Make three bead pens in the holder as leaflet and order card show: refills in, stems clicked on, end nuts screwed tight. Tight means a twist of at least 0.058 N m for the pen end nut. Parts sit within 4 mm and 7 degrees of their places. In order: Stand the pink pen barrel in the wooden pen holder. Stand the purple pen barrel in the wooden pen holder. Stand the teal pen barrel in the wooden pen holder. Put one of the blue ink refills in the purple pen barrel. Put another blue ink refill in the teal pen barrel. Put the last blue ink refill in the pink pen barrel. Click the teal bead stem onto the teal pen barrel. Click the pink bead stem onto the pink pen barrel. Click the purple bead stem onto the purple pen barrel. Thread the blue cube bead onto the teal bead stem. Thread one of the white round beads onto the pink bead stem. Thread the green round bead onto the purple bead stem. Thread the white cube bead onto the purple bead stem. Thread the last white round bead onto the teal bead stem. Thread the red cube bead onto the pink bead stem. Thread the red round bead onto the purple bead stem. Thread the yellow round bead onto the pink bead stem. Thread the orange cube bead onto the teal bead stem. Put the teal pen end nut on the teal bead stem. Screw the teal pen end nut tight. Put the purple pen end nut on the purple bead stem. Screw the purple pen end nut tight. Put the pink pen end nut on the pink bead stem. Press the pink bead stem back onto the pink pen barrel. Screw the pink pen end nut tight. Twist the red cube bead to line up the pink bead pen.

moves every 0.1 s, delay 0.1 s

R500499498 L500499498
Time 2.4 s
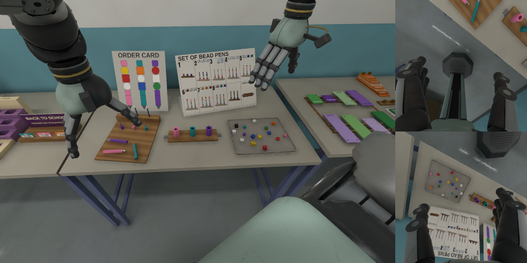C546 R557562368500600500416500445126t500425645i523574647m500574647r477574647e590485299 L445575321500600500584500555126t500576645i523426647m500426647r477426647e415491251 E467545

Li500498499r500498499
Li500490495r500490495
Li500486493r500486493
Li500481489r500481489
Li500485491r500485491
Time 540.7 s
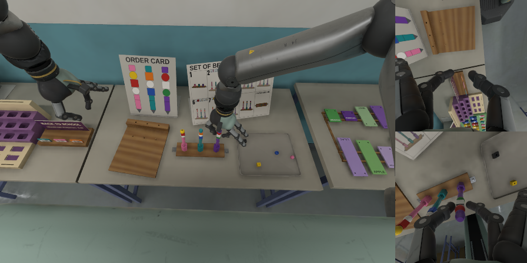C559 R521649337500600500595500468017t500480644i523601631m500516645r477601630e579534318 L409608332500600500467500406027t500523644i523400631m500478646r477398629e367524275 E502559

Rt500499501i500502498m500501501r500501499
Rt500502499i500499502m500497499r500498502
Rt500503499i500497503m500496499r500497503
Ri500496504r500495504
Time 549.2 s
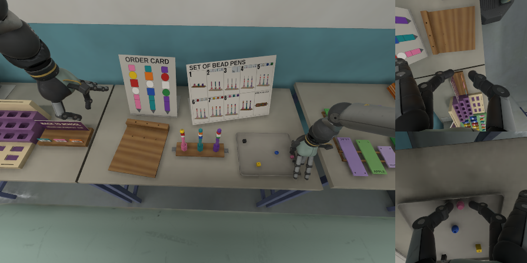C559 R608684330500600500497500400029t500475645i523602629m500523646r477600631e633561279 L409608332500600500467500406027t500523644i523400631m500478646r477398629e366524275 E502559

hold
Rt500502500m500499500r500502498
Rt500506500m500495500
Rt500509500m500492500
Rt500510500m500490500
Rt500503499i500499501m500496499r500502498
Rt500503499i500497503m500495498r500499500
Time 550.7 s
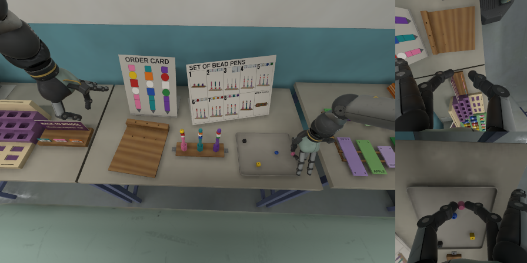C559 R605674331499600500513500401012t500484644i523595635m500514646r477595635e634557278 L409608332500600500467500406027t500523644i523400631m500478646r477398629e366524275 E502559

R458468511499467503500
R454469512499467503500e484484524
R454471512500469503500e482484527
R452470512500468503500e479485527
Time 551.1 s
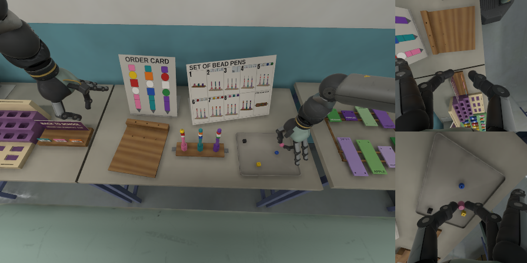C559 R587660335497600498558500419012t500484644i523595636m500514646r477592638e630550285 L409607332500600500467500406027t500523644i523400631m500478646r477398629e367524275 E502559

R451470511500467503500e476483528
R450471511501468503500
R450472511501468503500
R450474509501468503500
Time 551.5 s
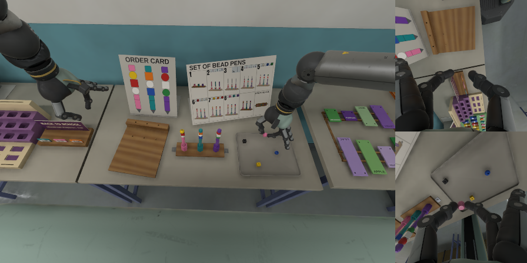C559 R565648340494600497590504456012t500484644i523595636m500514646r477591638e620543296 L409608332500600500467500406027t500523644i523400631m500478646r477398629e366524275 E502559

R450474508502468503500
R448474506502468502500
R449476505502469501500
R447478504503468501500
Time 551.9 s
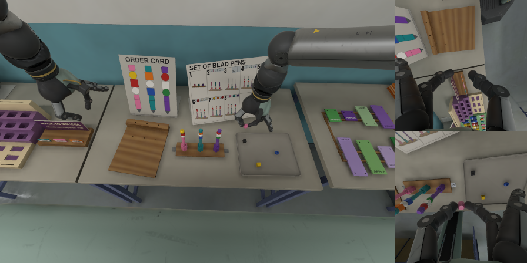C559 R543637343494600496600506504012t500484644i523595636m500514646r477591638e607537306 L409608332500600500467500406027t500523644i523400631m500478646r477398629e367524275 E502559

R446480502503468501500e456483518
R445482499503468501500e452483516
R445485497503468500500
R444490494503467500500
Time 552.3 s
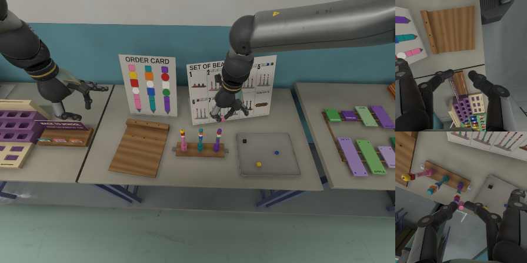C559 R522630344495600497589505545012t500484644i523595636m500514646r477591638e588529314 L409608332500600500467500406027t500523644i523400631m500478646r477398629e367524274 E502559

R445494493503468500500
R448500492502470499500
R454505490502472499500
R464511491502475499500
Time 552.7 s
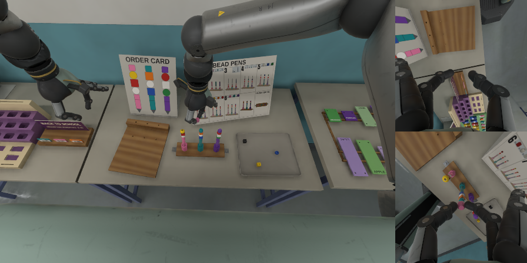C559 R495628340499600499553501585012t500484644i523595636m500514646r477591638e565526318 L409608332500600500467500406027t500523644i523400631m500478646r477398629e367524275 E502559

R476515493502480500500
R488516495501486500500
R497515497500491500500
R500509498
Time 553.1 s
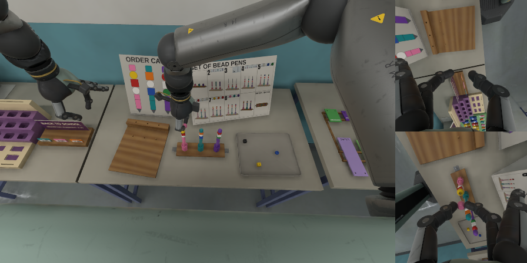C559 R486635338500600501528499596012t500484644i523595636m500514646r477591638e551528318 L410608332500600500467500406027t500523644i523400631m500478646r477398629e367524275 E502559

R501502499
hold
hold
hold
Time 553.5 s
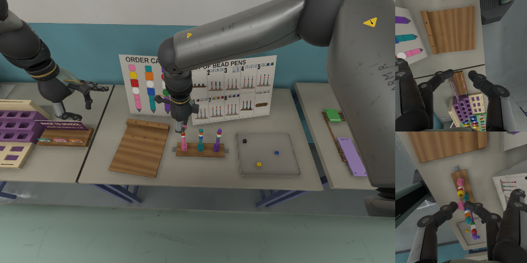C559 R486636338500600500526500597012t500484644i523595636m500514646r477591638e550529318 L410608332500600500467500406027t500523644i523400631m500478646r477398629e367524275 E502559

hold
R502499499
hold
R502499499
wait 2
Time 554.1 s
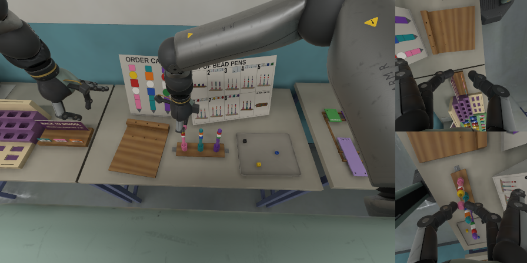C559 R486636338500600500526500597012t500484644i523595636m500514646r477591638e551529318 L410608332500600500467500406027t500523644i523400631m500478646r477398629e367524275 E502559

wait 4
R500500499
R498501499
R497502500
R496502500
R496502500
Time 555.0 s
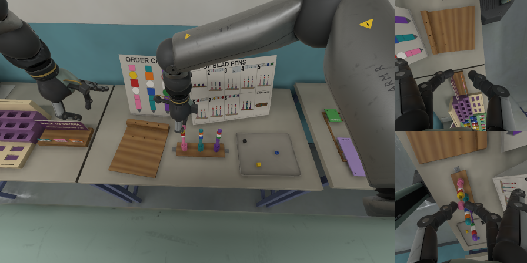C559 R485637338500600500526500597012t500484644i523595636m500514646r477591638e549530318 L410608332500600500467500406027t500523644i523400631m500478646r477398629e367524275 E502559

R497502500
R498503500
R500504499
R501503498
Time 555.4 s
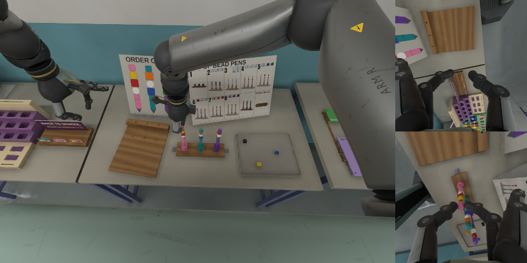C559 R483639339500600500526500597012t500484644i523595636m500514646r477591638e547531318 L410608332500600500467500406027t500523644i523400631m500478646r477398629e367524275 E502559

R502502498
R501502499
R501502499
R501502499
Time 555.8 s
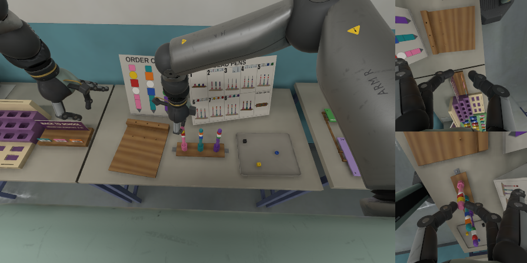C559 R483640338500600500526500597012t500484644i523595636m500514646r477591638e547532318 L410608332500600500467500406027t500523644i523400631m500478646r477398629e367524275 E502559

R501502499
hold
R501499499
hold
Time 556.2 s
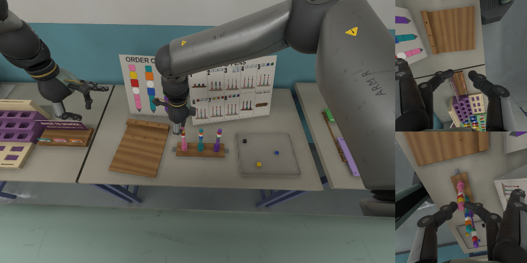C559 R483641339500600500526500597012t500484644i523595636m500514646r477591638e547533319 L410608332500600500467500406027t500523644i523400631m500478646r477398629e367524275 E502559

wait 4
R502499498i500501500m500498500
Rt500501500m500499500
Rt500499500m500501500
Ri500499501
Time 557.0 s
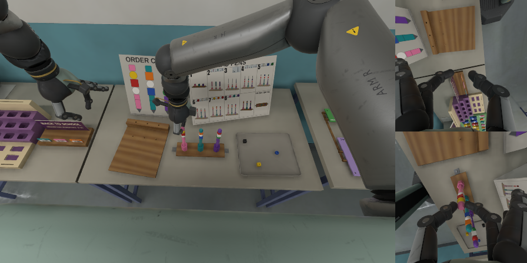C559 R483641338500600500526500597013t500484645i523595635m500515646r477591638e547532319 L410608332500600500467500406027t500523644i523400631m500478646r477398629e367524275 E502559

Rt500498500i500498502m500501500
Rt500498500i500499501m500501500
Rt500496500i500501500m500503500
Ri500504497m500504500r500505497
Rt500497500i500506495r500508494
